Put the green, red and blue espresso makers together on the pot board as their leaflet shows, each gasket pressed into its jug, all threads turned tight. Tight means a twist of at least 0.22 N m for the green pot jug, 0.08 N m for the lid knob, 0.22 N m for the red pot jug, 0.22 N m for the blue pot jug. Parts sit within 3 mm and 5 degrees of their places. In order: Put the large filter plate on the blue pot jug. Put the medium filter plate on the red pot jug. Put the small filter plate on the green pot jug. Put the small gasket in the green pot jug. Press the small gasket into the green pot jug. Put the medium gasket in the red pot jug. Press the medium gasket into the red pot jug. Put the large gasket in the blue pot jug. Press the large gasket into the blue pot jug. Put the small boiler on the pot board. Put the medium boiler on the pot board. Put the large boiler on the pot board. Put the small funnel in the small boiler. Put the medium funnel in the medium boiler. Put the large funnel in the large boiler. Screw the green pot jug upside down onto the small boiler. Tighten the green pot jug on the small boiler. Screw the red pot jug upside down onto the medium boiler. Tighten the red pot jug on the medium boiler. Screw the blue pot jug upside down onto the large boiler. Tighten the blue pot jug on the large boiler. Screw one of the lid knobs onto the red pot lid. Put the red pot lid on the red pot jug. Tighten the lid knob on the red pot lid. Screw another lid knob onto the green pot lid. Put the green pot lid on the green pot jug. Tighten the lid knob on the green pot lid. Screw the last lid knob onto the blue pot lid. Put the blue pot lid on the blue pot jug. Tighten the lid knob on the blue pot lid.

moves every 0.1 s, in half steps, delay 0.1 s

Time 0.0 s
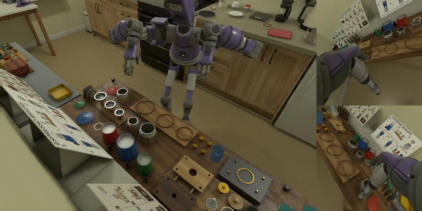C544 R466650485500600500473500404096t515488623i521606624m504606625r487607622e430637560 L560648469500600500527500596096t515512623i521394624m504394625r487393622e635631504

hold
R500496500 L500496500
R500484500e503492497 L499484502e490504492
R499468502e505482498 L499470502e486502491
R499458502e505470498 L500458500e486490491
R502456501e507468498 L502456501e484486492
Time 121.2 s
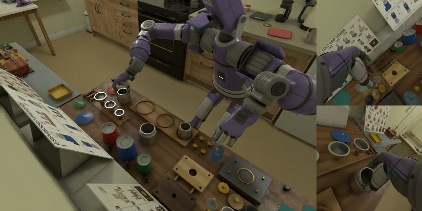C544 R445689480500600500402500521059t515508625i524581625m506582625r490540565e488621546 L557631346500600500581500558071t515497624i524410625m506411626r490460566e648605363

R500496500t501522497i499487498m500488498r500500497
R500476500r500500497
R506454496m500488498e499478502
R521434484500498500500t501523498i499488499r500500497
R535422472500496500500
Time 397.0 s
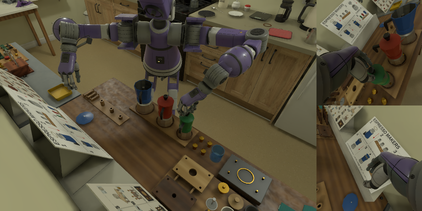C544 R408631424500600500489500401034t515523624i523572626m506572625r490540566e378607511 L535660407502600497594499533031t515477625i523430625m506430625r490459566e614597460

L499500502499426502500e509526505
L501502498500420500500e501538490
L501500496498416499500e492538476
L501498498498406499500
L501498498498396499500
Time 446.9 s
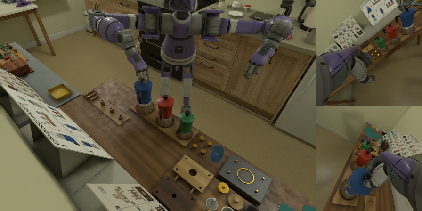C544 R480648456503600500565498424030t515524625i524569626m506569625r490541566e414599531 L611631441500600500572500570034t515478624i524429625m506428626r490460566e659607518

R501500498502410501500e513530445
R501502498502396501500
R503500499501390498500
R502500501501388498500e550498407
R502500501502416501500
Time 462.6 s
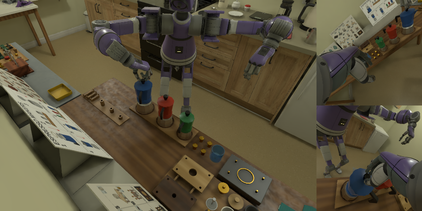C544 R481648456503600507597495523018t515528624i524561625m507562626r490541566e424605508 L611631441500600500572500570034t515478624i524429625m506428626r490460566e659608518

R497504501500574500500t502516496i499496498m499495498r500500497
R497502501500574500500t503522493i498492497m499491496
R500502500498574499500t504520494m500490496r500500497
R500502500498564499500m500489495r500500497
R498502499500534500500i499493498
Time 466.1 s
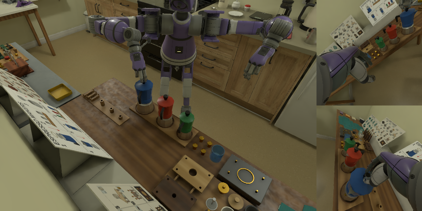C544 R481648457507600496518494402015t519532624i524562625m506560625r489543556e413606530 L611631441500600500572500570034t515478624i524429625m506428626r490460566e659608518

Rt498509498m500496498
hold
hold
hold
R497500501500498500500t499509497
R497500503
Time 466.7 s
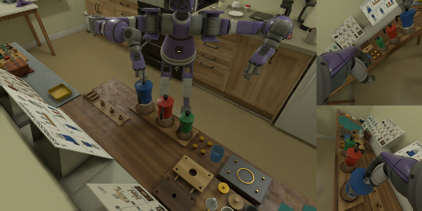C544 R481648457507600496518494402016t517531625i524562626m506561625r489544556e413606530 L611631441500600500572500570034t515478624i524429625m506428626r490460566e659608518

R497500501500498500500
hold
R499504502t498509497m501496498
R499506502
R500506500
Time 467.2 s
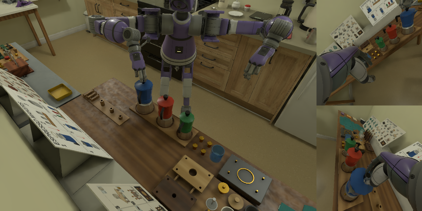C544 R480648457507600496520494402016t517531624i524562626m506561625r489544556e413606531 L611631441500600500572500570034t515478624i524429625m506428626r490460566e659608518

Rt497511497m500495498
Ri499492497
R497504501
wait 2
R499500502
R499498502500502500500
R500498500500516500500
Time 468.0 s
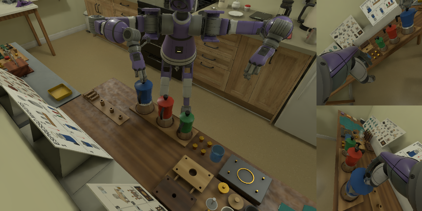C544 R480649457507600496520494402016t516531624i524562625m506562625r489544556e413606531 L611631441500600500572500570034t515478624i524429625m506428626r490460566e659608518

R500498500500530500500
R503500499500536500500
R503502499500534500500
R500500500500522500500
hold
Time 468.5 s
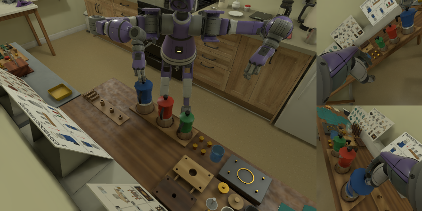C544 R481648457506600494493494400016t512531624i524561625m506562625r489544556e415605526 L611631441500600500572500570034t515478624i524429625m506428626r490460566e659608518

R499504502t503511497m500493497
R500508500
hold
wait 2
R500500500
hold
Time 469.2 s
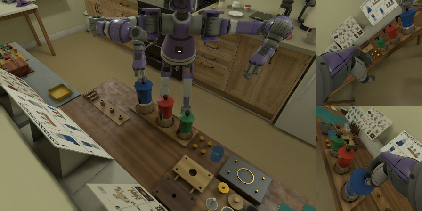C544 R481649457506600494491494401016t513531624i524561625m506562625r489544556e415605525 L611631441500600500572500570034t515478624i524429625m506428626r490460566e659608518

Rt504511497
hold
Rt502507498i499496499m500496498
Rt500501500i500499500m500499500
Rt500499500i500501500m500501500
Rt500499500i500502500m500502500
Rt500498500i500502500m500502500
Rt500497500i500503500m500503500
Rt501493500i499507500m500508500r500499503
Rt501495500i499507500m500506500r501497506
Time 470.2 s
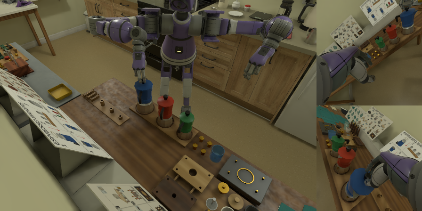C544 R481649457506600494491494401023t513527624i525565625m506566625r489544556e415605525 L611631441500600500572500570034t515478624i524429625m506428626r490460566e659608518

Rt502496500r501497506
Rm500501500r501498506
Rr500499504
Rr500500503
Rr500500502
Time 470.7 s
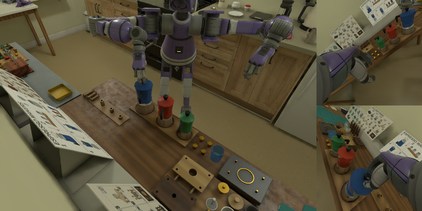C544 R481649457506600494491494401034t515522624i524571625m506571625r490540564e415605525 L611631441500600500572500570034t515478624i524429625m506428626r490460566e659608518

hold
R497496501
R497488501
R500478500
R500470500
R500466500
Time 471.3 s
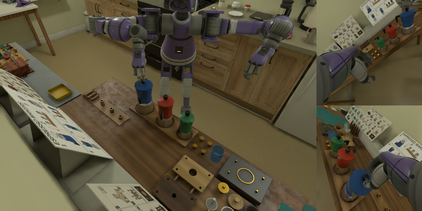C544 R481646457506600494491494401034t515522624i524571625m506571625r490540566e415604525 L611631441500600500572500570034t515478624i524429625m506428626r490460566e659608518

R501464498
R501468498
R502476501
R500484500
hold
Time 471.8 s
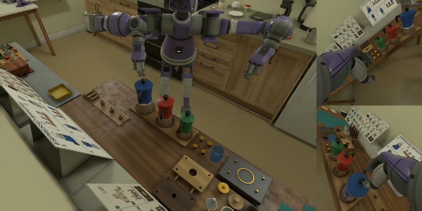C544 R481637457506600494491494401034t515522624i524571625m506571625r490540566e416601525 L611631441500600500572500570034t515478624i524429625m506428626r490460566e659608518

hold
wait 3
R500500500501466504500
R500500500501432509500
R500500500502420507500
R501502498502418507500e495508515
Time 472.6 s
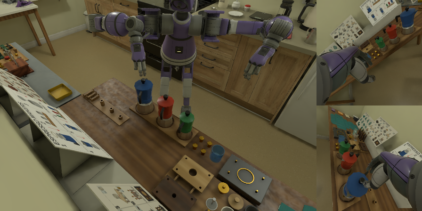C544 R481637457504600496517495401034t515522624i524571625m506571625r490540566e415603528 L611631441500600500572500570034t515478624i524429625m506428626r490460566e659608518

R499502496502416505500
R499500496502418505500
R501500498503434503500
R501500498501452503500
R500500500499476502500
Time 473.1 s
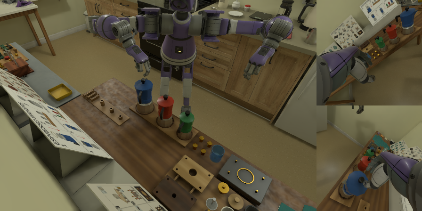C544 R481637457500600500575499434034t515522624i524571625m506571625r490540566e415605526 L611631441500600500572500570034t515478624i524429625m506428626r490460566e659608518

hold
hold
R500500500502500501500
hold
hold
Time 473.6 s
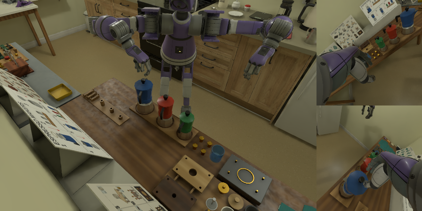C544 R481637457500600500585500447034t515522624i524571625m506571625r490540566e415605525 L611631441500600500572500570034t515478624i524429625m506428626r490460566e659608518

hold
R500526500498500499500
R500548500e495510509
R499548502e494508511
R499540502
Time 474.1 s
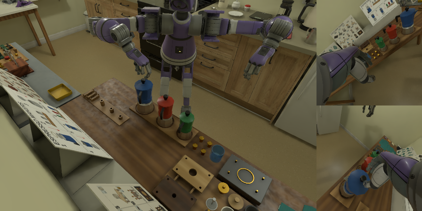C544 R481642457500600500585500447034t515522624i524571625m506571625r490540566e415606525 L611631441500600500572500570034t515478624i524429625m506428626r490460566e659608518

R500528500
R500516500501500498500
R500508500
hold
hold
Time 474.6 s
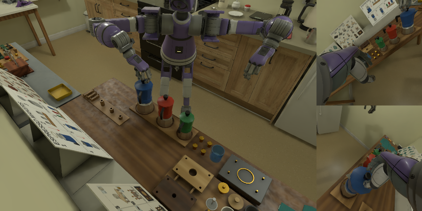C544 R481649457500600500585500447034t515522624i524571625m506571625r490540566e415608526 L611631441500600500572500570034t515478624i524429625m506428626r490460566e659608518

Rt500502500i500498500m500497500
Rt500504500i500496500m500495500
Rm500495500
Rt500503500i500496500m500495500
Rt500503500i500496500m500495500
Rt500503500i500496500m500495500
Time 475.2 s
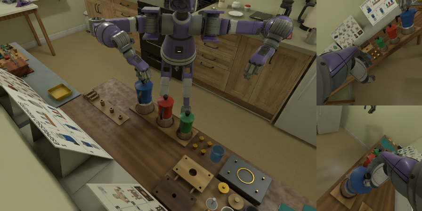C544 R481649457500600500585500447025t515526624i524567625m506566625r490540566e415608526 L611631441500600500572500570034t515478624i524429625m506428626r490460566e659608518

Rt500503500i500496500m500495500
Rt500503500i500496500m500500499
Rt500499500i500496500m500501499
Rt500501500i499500500m500497499
Rt500506499i499498499m500494499r500500499
Rt500507499r500500497
Rt501508498i500496499
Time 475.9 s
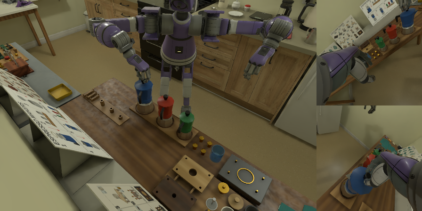C544 R481649457500600500585500447019t515529624i523562625m506562626r490540565e415608526 L611631441500600500572500570034t515478624i524429625m506428626r490460566e659608518

Rm500494498r500500497
Rr500500497
Rt500507498
Rr500500497
hold
R500498500r500501497
